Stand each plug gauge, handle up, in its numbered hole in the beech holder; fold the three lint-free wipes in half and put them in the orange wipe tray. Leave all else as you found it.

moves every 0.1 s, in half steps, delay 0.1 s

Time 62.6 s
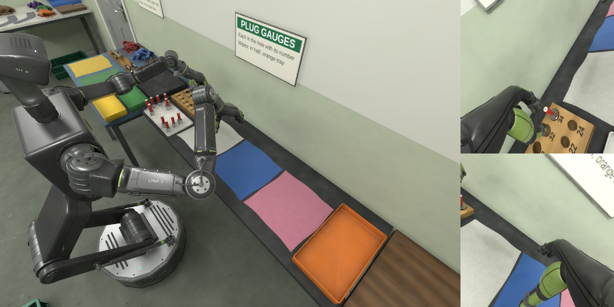C549 R495653424500600500577500564096t515488623i521606624m504606625r487607622l472604602e474643341 L455668504504600502402504483027t515474624i524432625m506432625r490460566l478461560e359647494

L422498505
L422500505
L422500505498500501500
L422500505499500504500
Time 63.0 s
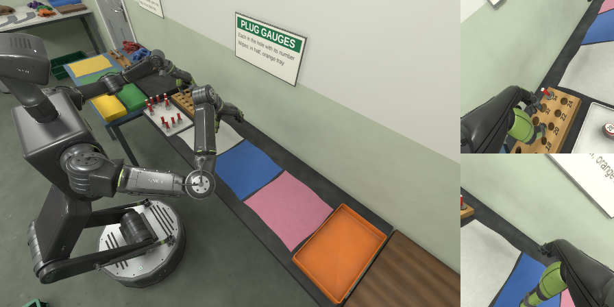C549 R495653424500600500577500564096t515488623i521606624m504606625r487607622l472604602e474643341 L438668505502600502402503483027t515474624i524432625m506432625r490460566l478461560e343650498

L424498505499500504500
L424498505499500504500
L424498505
L429498504499500502500e429484502
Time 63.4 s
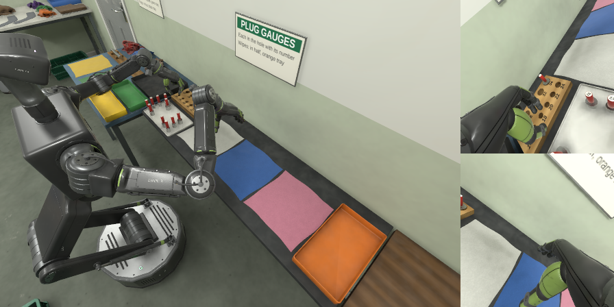C549 R494653424500600500577500564096t515488623i521606624m504606625r487607622l472604602e474643341 L421669507500600501402500482027t515474624i524432625m506432625r490460566l478461560e328650500

L441508503
L456520503
L473522501
L490518499
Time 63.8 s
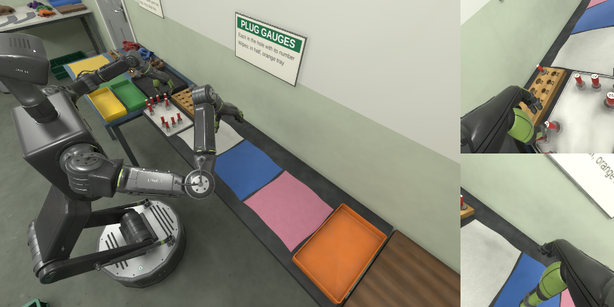C549 R494653424500600500577500564096t515488623i521606624m504606625r487607622l472604602e474643341 L408671508500600501402500482027t515474624i524432625m506432625r490460566l478461560e313648499

L499512498
hold
hold
hold
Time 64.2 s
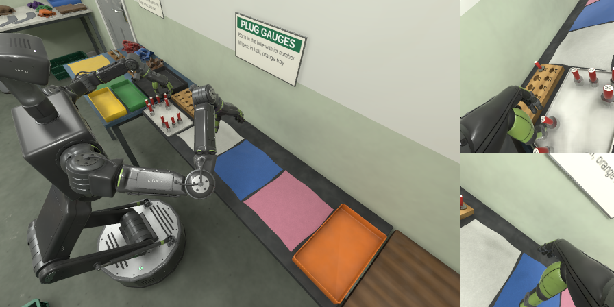C549 R495653424500600500577500564096t515488623i521606624m504606625r487607622l472604602e474643341 L407674508499600500402499482027t515474624i524432625m506432625r490460566l478461560e311649499

hold
hold
L501498498
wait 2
L501502498
L501506498
L498512499
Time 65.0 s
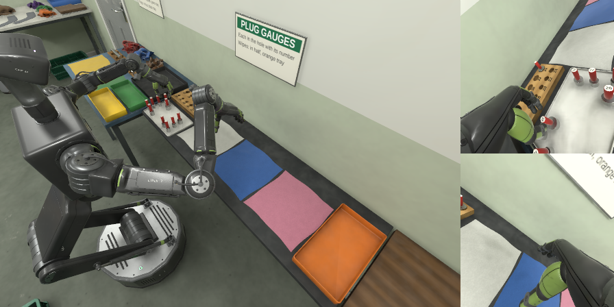C549 R494653424500600500577500564096t515488623i521606624m504606625r487607622l472604602e474643341 L407675508499600501402499482027t515474624i524432625m506432625r490460566l478461560e311649499

L498516499499500502500
L498516499
L498516499
L498518499
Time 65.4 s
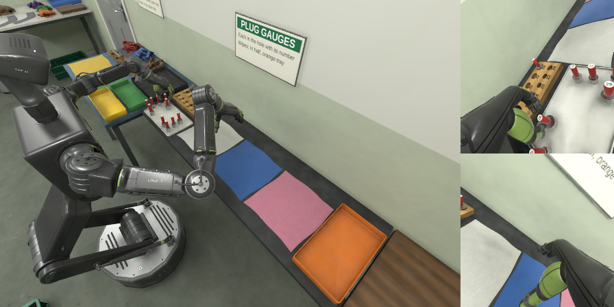C549 R494653424500600500577500564096t515488623i521606624m504606625r487607622l472604602e474643341 L407678508498600500402498483027t515474624i524432625m506432625r490460566l478461560e311650498

L499516498
L499512498
L501508498
L500504500
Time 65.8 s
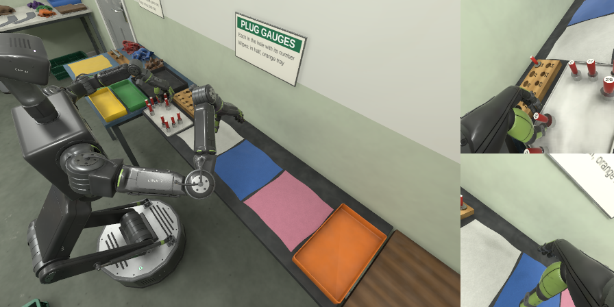C549 R494653424500600500577500564096t515488623i521606624m504606625r487607622l472604602e474643341 L407682508498600500402498483027t515474624i524432625m506432625r490460566l478461560e310651498

hold
L499498498
hold
Lt500496500i500504500m500504500
hold
Li500504500m500505500
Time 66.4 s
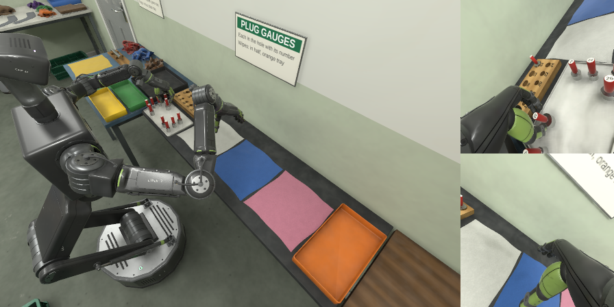C549 R494653424500600500577500564096t515488623i521606624m504606625r487607622l472604602e474643341 L407683508498600500402499483026t515473624i524433625m506432625r490460566l478461560e310651498

Lt500497500i500504500m500505500
Lt500497500i500504500m500505500
Li500504500m500505500
Lt500497500i500504500m500505500
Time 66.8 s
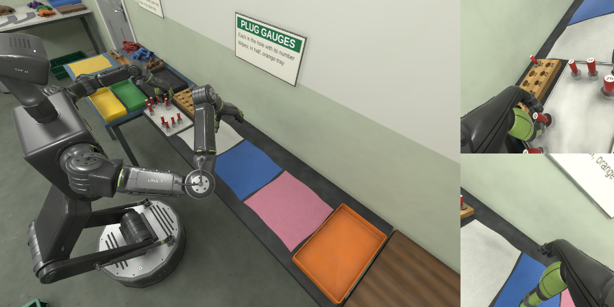C549 R494653424500600500577500564096t515488623i521606624m504606625r487607622l472604602e474643341 L407683508498600500402499483015t515469624i524438625m506439625r490460566l478461560e310651498

Lt500497500i500504500m501500500
Lt500497500i500504500m500499500
Lt500501500i500504500
Li500505500
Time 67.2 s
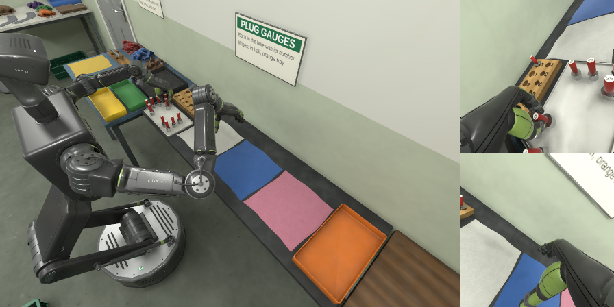C549 R494653424500600500577500564096t515488623i521606624m504606625r487607622l472604602e474643341 L407683508498600500402499483010t515467624i524443625m507440626r490460566l478461560e310651498

Lt500494499i499502499m500503499r500500499
Lt501489497i499503498m500506498r500500497l501500497
Lm500505498
Lt501490497i499504498m500506498r500500497
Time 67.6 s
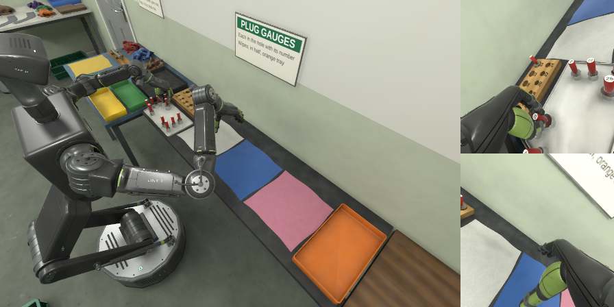C549 R494653424500600500577500564096t515488623i521606624m504606625r487607622l472604602e474643341 L407683508498600500402499483007t515466624i524445625m506441625r490460565l479461559e310651498

Lt500489496i499505498m500507497r500500497l501499497
Lt500488496i499506498
Li499505498r500500497
Lt500487496m499508496r500499497l500500498
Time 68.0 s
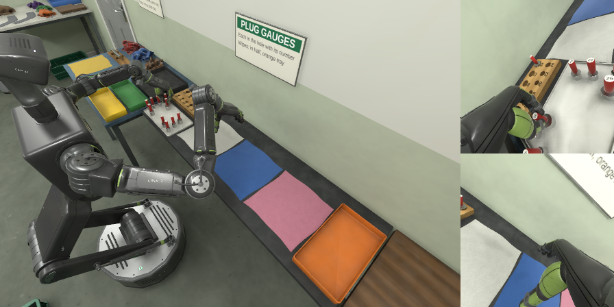C549 R494653424500600500577500564096t515488623i521606624m504606625r487607622l472604602e474643341 L407683508498600500402499483006t516465624i524446624m507441625r490460562l479460555e310651498

L499496498l500500498
L499490498
L501482498r500499497l500499498
L501468498t500486495
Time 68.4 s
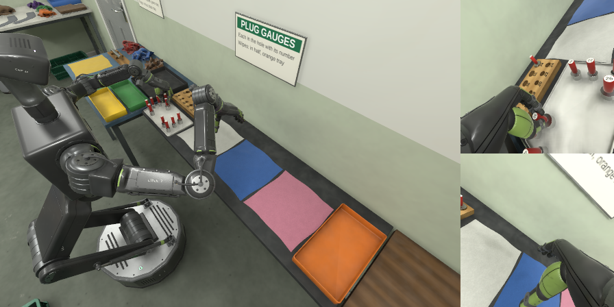C549 R494653424500600500577500564096t515488623i521606624m504606625r487607622l472604602e474643341 L407682508498600500402498483005t516464624i524446624m506442625r490459559l479460553e310651498

L499456498t500488496
L499444498t500487495r500499499l500499499
L501434498t501484494i499505498m500510495
L504428499t501482493i498506498m500511495r500498499
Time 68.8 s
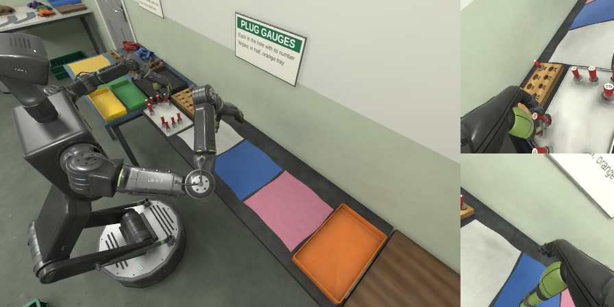C549 R494653424500600500577500564096t515488623i521606624m504606625r487607622l472604602e474643341 L407674508499600500402499482005t515464624i524446624m506441625r490458556l478459551e312649499

L513430499t501482493i498507498
L535444501
L557462504
L569480506
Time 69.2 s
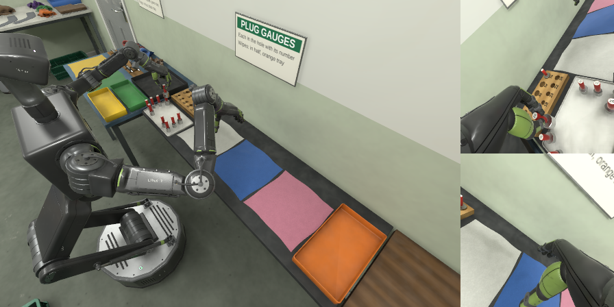C549 R494653424500600500577500564096t515488623i521606624m504606625r487607622l472604602e474643341 L411660509499600500402499482005t515464624i523446625m507441625r490457556l478458551e320645501

L575492505
L575496505501500498500
L573496507
L573498507
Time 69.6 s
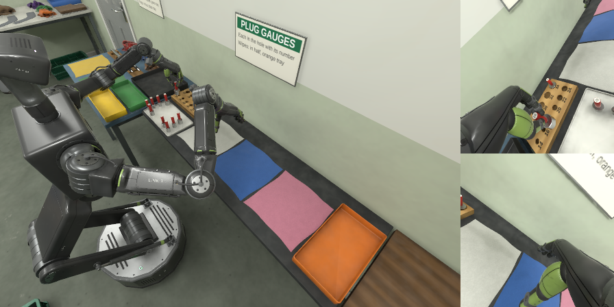C549 R495653424500600500577500564096t515488623i521606624m504606625r487607622l472604602e474643341 L427658510498600500402498483005t515464624i523446625m507441625r490457556l478458551e338644501

L573496505501500498500m499512494
L573496505
L573500507
L568512507
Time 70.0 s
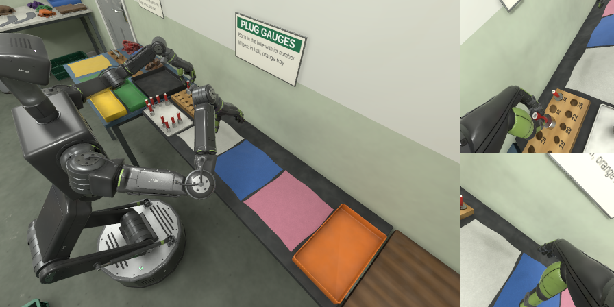C549 R495653424500600500577500564096t515488623i521606624m504606625r487607622l472604602e474643341 L444658512499600499401498483005t515464624i523446625m507441625r490457556l478458551e353641498

L559528505
L534544503
L514554502
L501550502
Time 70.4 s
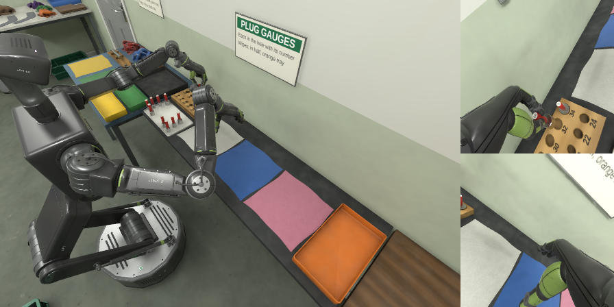C549 R495653424500600500577500564096t515488623i521606624m504606625r487607622l472604602e474643341 L457664513498600500401498483005t515464624i523446625m507441625r490457556l478458551e364641493

L498542499
L496528499
L497516497
Li499506497
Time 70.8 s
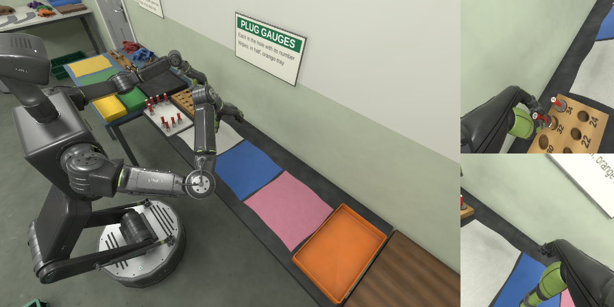C549 R495653424500600500577500564096t515488623i521606624m504606625r487607622l472604602e474643341 L457675513499600500401499483005t515464624i523446625m507441625r490457556l478458551e363646492

L498498499
hold
Li499505498m498513493
hold
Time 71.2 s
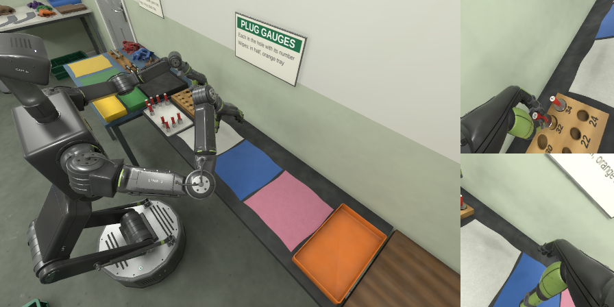C549 R495653424500600500577500564096t515488623i521606624m504606625r487607622l472604602e474643341 L457676513499600500401499483005t516464624i524447624m507441625r490457556l478458551e363646492

L497498497501500498500
L497500497501500496500
hold
L497498497502500499500e495498503
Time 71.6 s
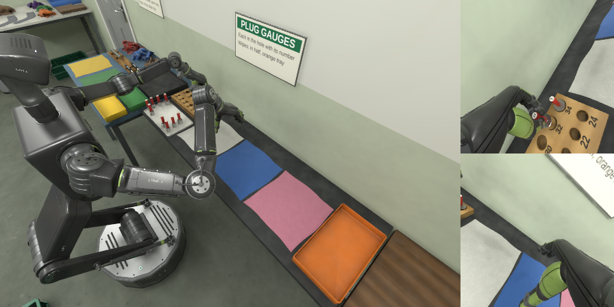C549 R495653424500600500577500564096t515488623i521606624m504606625r487607622l472604602e474643341 L457676513500600500401500483003t516463623i524447624m505442625r490457556l478458551e362647492

L497500497502500499500t499483494i499504499e495498503
L498500499
L498502499
L499502498
